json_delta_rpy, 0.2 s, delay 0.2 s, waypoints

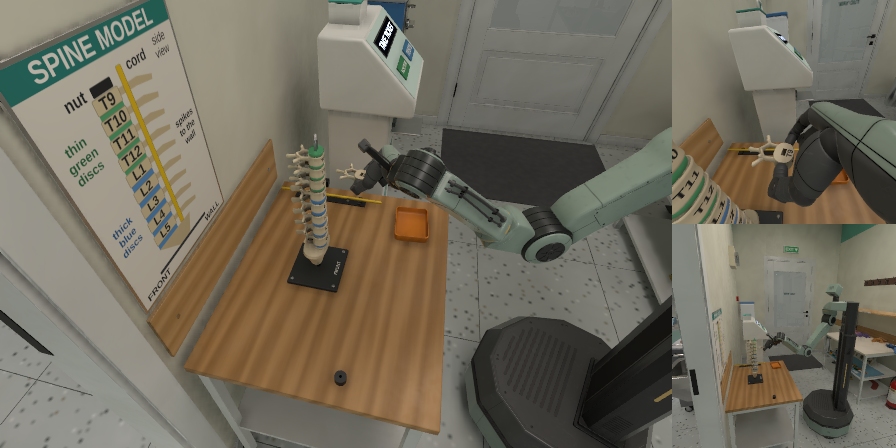R 691 290 272, 64 9 -76, 17 -98 3, 18, tips 22 30 129, 23 81 131, 8 54 76, -14 52 68. Base. Camera 312 887 825, 43 -56 -71, -80 -60 -1

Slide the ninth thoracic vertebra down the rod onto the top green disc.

{"arm": {"position": {"x": 35.8, "y": 25.5, "z": 134.1}, "rotation": {"roll": 0.3, "pitch": -1.3, "yaw": 8.2}, "grip": 0.04, "thumb": {"thumb_x": 0.8, "thumb_y": 6.0, "thumb_z": -2.3}, "index": {"index_x": 1.1, "index_y": -7.7, "index_z": -2.6}, "middle": {"middle_x": 0.0, "middle_y": 0.0, "middle_z": -0.1}, "ring": {"ring_x": 0.0, "ring_y": 0.1, "ring_z": 0.0}}}
